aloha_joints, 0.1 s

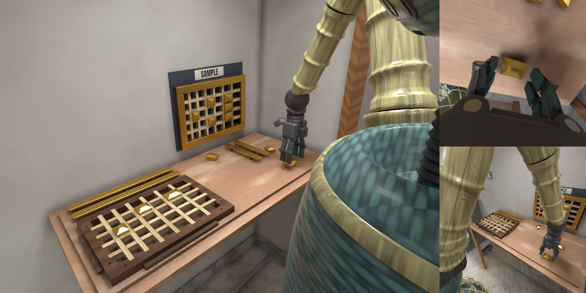R joints 166 21 -41 127 -14 -30 -17, 426 -589 62, 0 0 -100, -28 -96 0, 64. Torso joints 511. Camera 96 336 533, 55 -73 -41, -81 -59 -3
[2.904, 0.373, -0.717, 2.213, -0.240, -0.515, -0.296, 0.57, 0.511]

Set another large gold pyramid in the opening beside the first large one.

[2.892, 0.381, -0.716, 2.213, -0.241, -0.502, -0.296, 0.57, 0.511]
